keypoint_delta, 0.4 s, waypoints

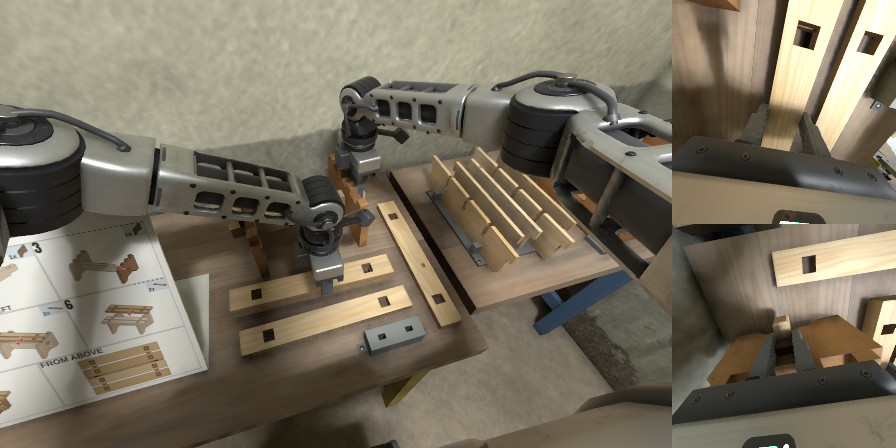R 44 449 483, 0 100 0, 35 0 -94, 23. L -25 497 283, 0 100 1, 26 1 -96, 43. Base. Head -12 50. Camera 533, 0 76 64, 100 0 0

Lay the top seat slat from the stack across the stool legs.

R500508500509499477493499520 L500502503497500510503500490 B500500500
